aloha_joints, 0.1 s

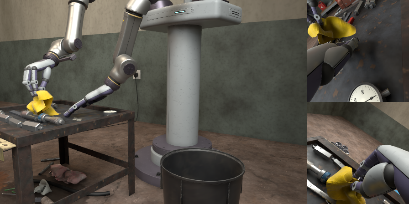R joints 15 95 66 -34 -30 -4, 658 -189 101, 20 18 -96, 92 30 25, 0, tips 17 45 137, 23 62 139, 6 60 140, -12 49 132. L joints -11 115 61 -8 -24 -32, 488 -56 -12, 3 -1 -100, -70 71 -3, 31, tips 61 -114 82, 34 -159 105, 6 -164 117, -22 -160 106. Camera 1004 777 211, -70 -70 -15, -70 71 0
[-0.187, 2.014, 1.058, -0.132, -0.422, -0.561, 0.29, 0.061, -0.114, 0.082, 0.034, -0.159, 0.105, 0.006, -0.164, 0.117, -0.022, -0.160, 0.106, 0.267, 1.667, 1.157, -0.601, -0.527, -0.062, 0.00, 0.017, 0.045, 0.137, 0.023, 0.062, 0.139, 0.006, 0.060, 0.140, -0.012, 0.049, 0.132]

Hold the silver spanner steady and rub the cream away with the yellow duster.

[-0.195, 2.023, 1.012, -0.066, -0.345, -0.607, 0.15, 0.062, -0.114, 0.082, 0.033, -0.159, 0.105, 0.005, -0.156, 0.125, -0.023, -0.160, 0.106, 0.280, 1.751, 1.026, -0.630, -0.535, -0.022, 0.01, 0.021, 0.081, 0.119, 0.021, 0.036, 0.127, 0.005, 0.045, 0.132, -0.012, 0.048, 0.131]
